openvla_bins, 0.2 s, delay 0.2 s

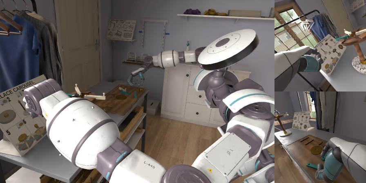R -10 -45 1633, 0 97 -22, -100 -2 -9, 15, tips 24 33 133, 25 84 135, 9 54 93. L -382 113 764, -27 78 57, 64 59 -50, 0, tips 45 -96 117, 40 -136 150, 7 -49 81. Base. Camera 1469, 4 -93 -37

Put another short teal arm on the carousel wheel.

128 132 130 128 128 128 34 128 128 128 128 128 128 128 128 128 128 128 128 128 128 128 0 128 128 128 128 128 128 128 128 128 128 128 128
